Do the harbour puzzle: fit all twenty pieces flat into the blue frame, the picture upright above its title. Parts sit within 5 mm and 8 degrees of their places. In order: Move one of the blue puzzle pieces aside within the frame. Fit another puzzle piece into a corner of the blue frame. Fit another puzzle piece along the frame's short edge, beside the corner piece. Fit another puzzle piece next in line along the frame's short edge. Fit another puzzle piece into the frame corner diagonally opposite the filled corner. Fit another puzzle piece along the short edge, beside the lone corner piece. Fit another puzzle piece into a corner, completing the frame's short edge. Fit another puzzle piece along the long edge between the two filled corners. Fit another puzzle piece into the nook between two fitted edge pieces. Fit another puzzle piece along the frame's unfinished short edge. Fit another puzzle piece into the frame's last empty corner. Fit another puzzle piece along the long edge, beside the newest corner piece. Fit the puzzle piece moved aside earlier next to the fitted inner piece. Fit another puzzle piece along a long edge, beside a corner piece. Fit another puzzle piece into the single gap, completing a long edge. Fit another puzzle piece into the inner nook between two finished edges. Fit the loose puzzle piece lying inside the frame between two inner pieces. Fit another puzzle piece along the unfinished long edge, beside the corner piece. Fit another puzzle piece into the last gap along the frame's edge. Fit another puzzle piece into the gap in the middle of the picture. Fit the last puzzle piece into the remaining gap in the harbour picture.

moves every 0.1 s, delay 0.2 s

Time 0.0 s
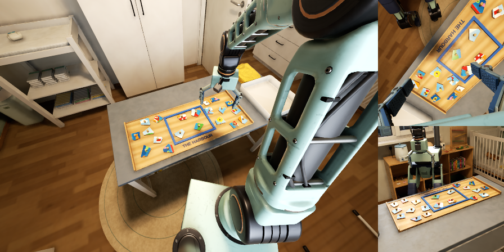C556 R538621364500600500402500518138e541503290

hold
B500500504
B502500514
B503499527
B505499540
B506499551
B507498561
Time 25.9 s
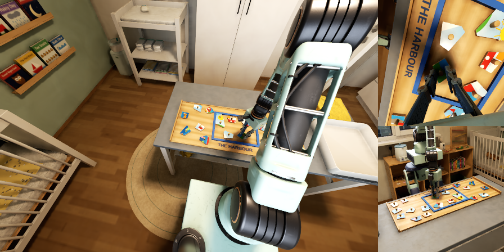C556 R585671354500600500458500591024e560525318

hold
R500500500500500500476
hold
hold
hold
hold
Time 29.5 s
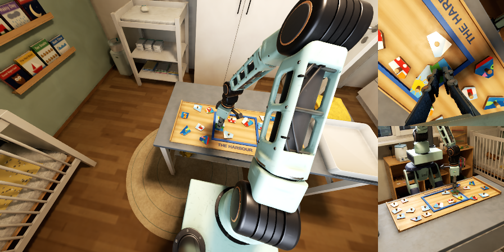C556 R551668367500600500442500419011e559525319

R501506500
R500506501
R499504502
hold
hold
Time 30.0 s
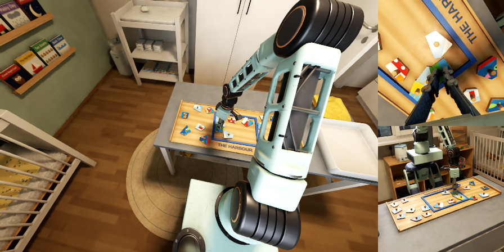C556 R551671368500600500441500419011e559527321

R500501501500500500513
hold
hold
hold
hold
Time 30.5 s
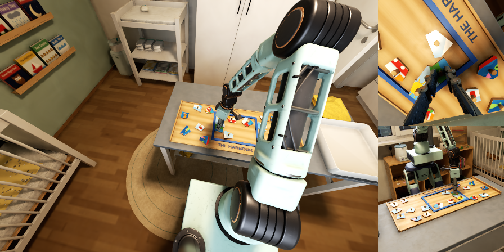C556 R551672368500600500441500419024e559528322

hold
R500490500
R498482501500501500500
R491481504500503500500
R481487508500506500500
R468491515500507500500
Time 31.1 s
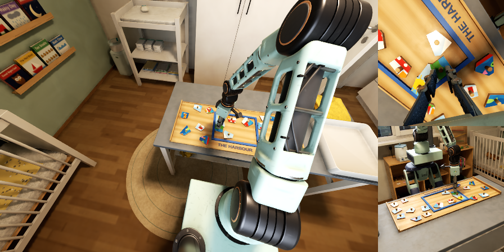C556 R550667368500600500440500420024e559525320

R458495519500508500500
R449498524500509500500
R444500526500510500500
R441500527500509500500
R441500527500508500500
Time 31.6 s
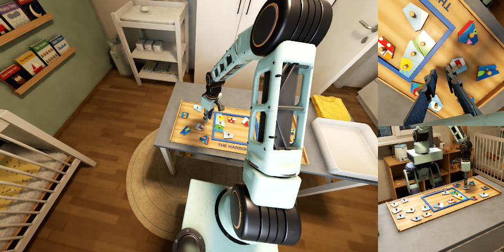C556 R529663378500600500429500430024e547526322

R446500525501507500500
R453501521501506500500
R465505516501505500500
R479509510
R490507505501501501500
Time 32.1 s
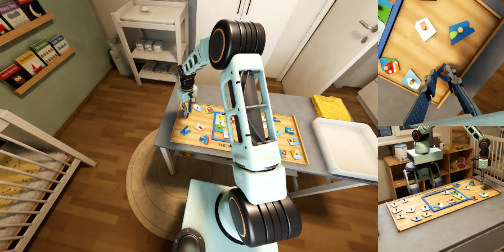C556 R500663391500600500420500441024e528537329

hold
hold
hold
R501507500
R502513500
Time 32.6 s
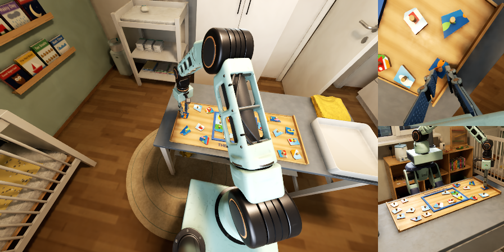C556 R496666393500600501419500442024e525541331

R502514500
R501511500
R500506500
hold
hold
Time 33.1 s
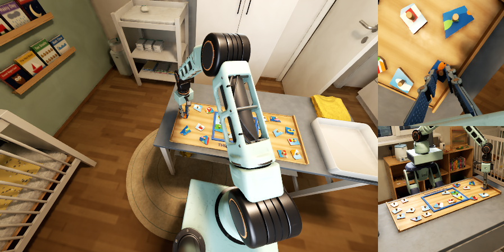C556 R496671393500600501419500442024e524544332

R500500499500500500476
hold
hold
hold
hold
hold
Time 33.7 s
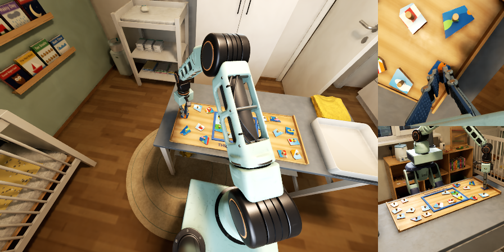C556 R496672393500600501419500442011e524544332

R500499500
R500492500
R501485500500501500500
R506480497500505500500
R514481494499509500500
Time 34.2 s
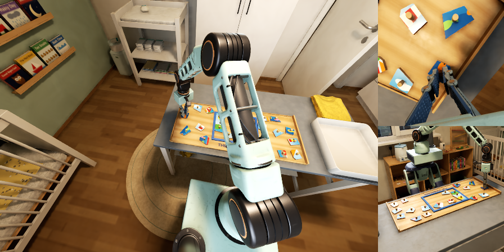C556 R496670393500600501419500442010e524543332

R526485489499512500500
R537490483500515500500
R546495479500517500500
R553498476499520500500
R556500475499521500500
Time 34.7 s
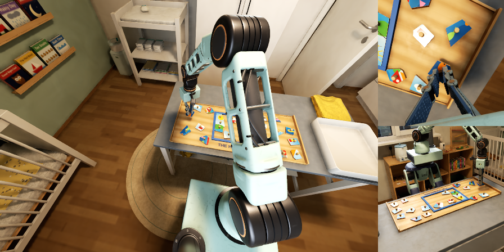C556 R507662388500600501409500458010e530533326

R557500474499523499500
R558500473499524499500
R559500473500525500500
R559500473500525500500
R560500473499526500500
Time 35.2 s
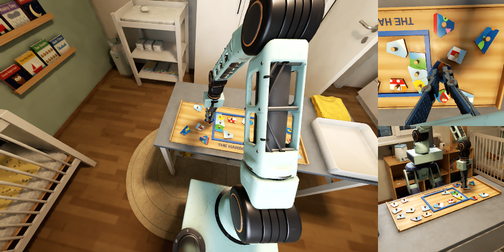C556 R538661374500600500400500498010e542523319

R560500473499525499500
R559500474499524499500
R555500475500522499500
R553500476500520500500
R548500478500517500500
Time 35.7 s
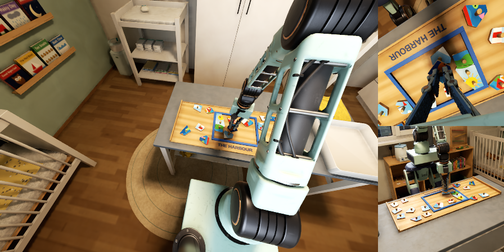C556 R570661360500600500410500544010e556518313

R541501481499515499500
R530504486499513499500
R520509491500511499500
R511515495500507499500
R504517498
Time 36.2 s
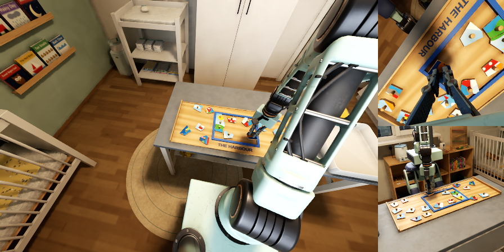C556 R594662349500600500429500571010e567519309

R501512500
hold
hold
hold
R499499500
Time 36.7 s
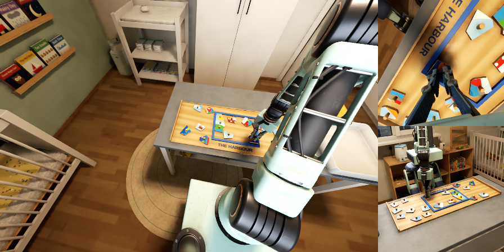C556 R598668347501600500434501575010e570522313

R498500499500501500500
R498502499
R499503500
R500505500
R500506500
R501506500
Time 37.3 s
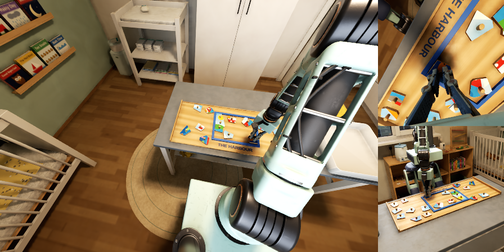C556 R597669347501600500434501575010e570523313

R501504499
R501502499
hold
hold
R500500500500500501514
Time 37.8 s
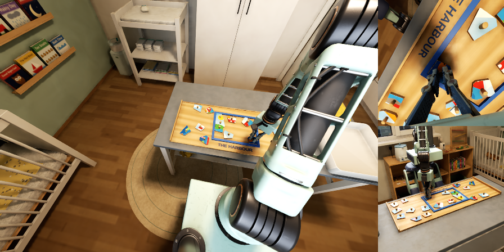C556 R597671347501600500434501575010e571524314

hold
hold
hold
hold
hold
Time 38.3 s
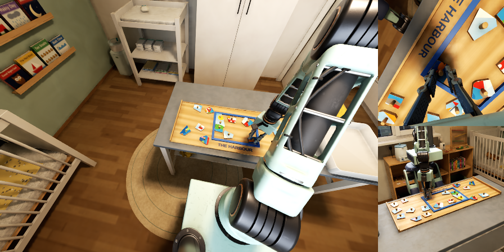C556 R597671347500600500434500575025e572524314

R500491500
R502483499500502500500
R509482494500508499500
R517487489500514500500
R529492483500518500500
R541495477500520500500
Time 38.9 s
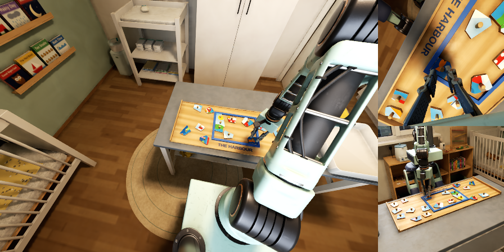C556 R599666346501600500438500579025e570521311

R547498473500521500500
R550499471500522500500
R545500473500520500500
R538501478500516500500
R526505484500511500500
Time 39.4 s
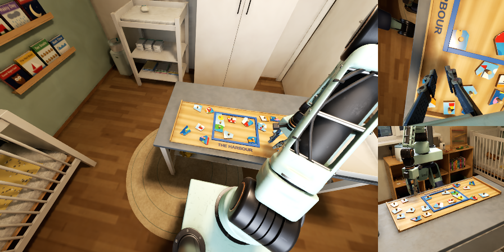C556 R621663333500600500472500596025e579521305

R517508490500507499500
R508506496499503499500
hold
hold
R500500500
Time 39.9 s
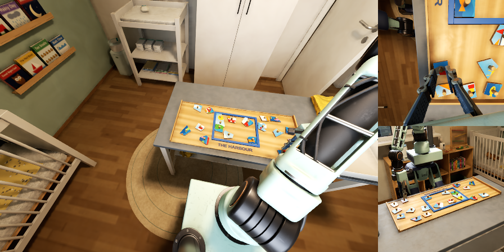C556 R634665326500600500491500600025e587525304

R500502500
R500507500
R500513500
R500514500
R499511500
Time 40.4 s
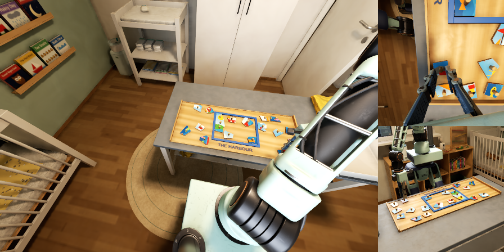C556 R634667326500600500491500600025e587525305

R499505501
hold
R500500500
hold
R500500500501500500475
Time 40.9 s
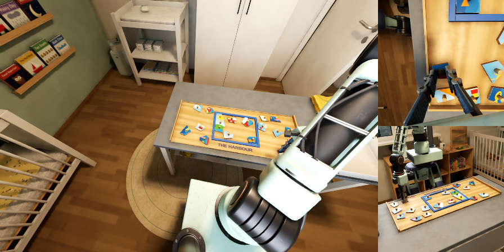C556 R634671326500600500491500600025e589528306

hold
hold
hold
hold
hold
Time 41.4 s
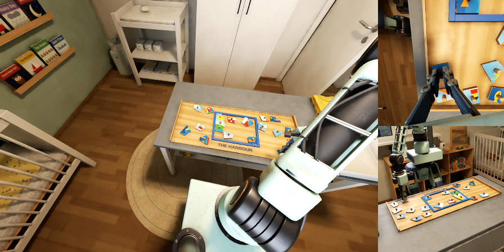C556 R634671326500600500491500600011e590528306

R500499500
R500492500
R499485501499499500500
R495481505499494500500
R490481511500488500500
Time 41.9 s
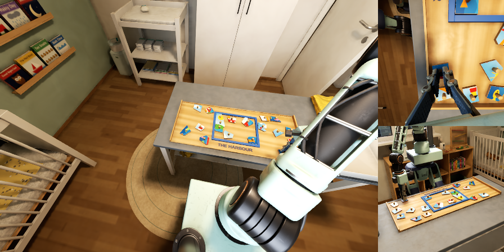C556 R634669326500600500491500600011e589527305

R481485518500477500500
R474491525500468500500
R470496530500461500500
R467499532500456501500
R466500532500455501500
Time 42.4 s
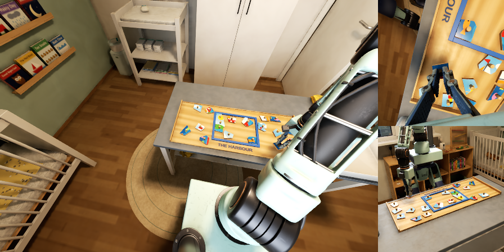C556 R624661335501600500452500588011e582521304

R466500533501455500500
R469500531501459500500
R471500528501463501500
R478504521500473501500
R485510514500484500500
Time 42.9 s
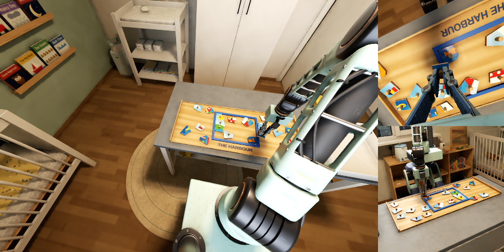C556 R606661352500600500403500524011e577521307

R492515508501492500500
R497517503
R500512500
R500504500500500500500
hold
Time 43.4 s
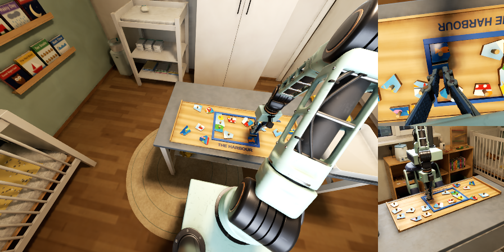C556 R600668358500600501400500501011e578526312

hold
R500501500
R500502499500499500500
R500505499
R500507499
R501507499
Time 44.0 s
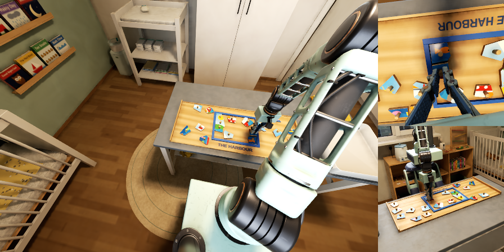C556 R600669358500600501400500501011e578526312

R501505499
hold
hold
R500500499
hold
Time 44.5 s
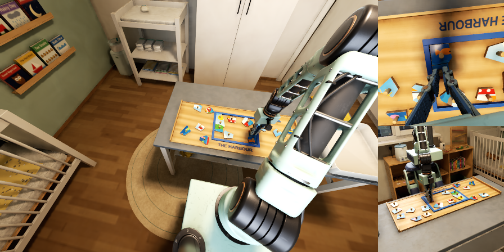C556 R601671357500600501400500500011e579528314

hold
hold
R500500500500500500513
hold
hold
hold
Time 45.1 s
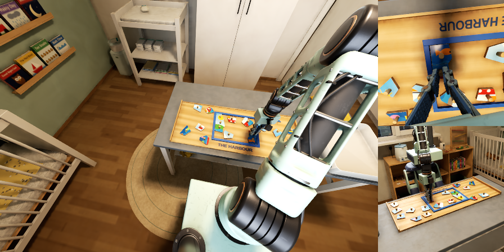C556 R601671357500600501400500500013e579528313

hold
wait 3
R500491500500501500500
R502482501500502500500
R510481501500505500500
R521486502499508500500
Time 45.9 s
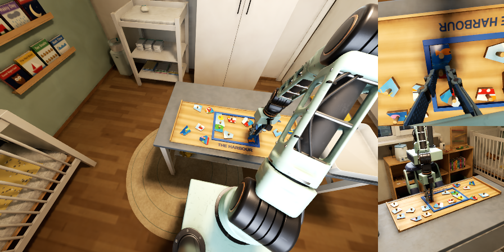C556 R601670357500600501400500501024e579527313

R535492503499511500500
R546495505500514500500
R556498505500515500500
R562500506500515500500
R565501506500515500500
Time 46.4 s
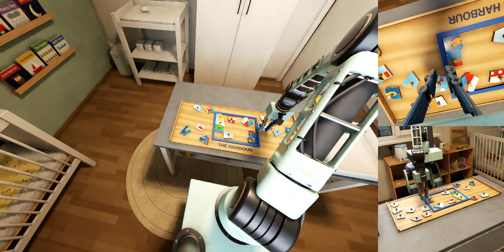C556 R615663359500600500402500518024e583527310

R564500506501514500500
R557500505501512499500
R548501504500510499500
R536505504500507499500
R522509503501504499500
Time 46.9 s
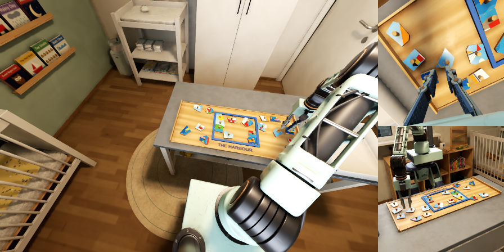C556 R648663362499600500410499543024e597542312

R510506502501502499500
R503502501
hold
hold
R501507500
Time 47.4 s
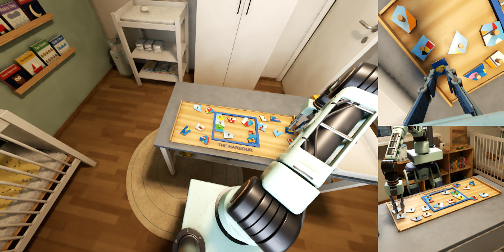C556 R660665363499600500413499550024e603551313

R502514501
R502515501
R500510500
R499506499
hold
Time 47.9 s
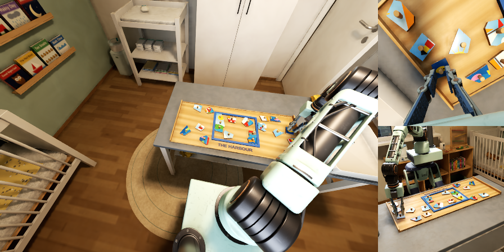C556 R660670363500600500413500550024e604555314

hold
hold
R500500500500500500476
hold
hold
hold
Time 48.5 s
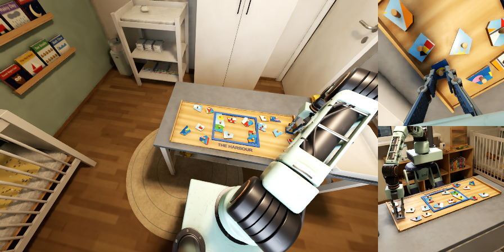C556 R660671363500600500413500550021e604555314

hold
hold
R500495500
R500488500
R497483500
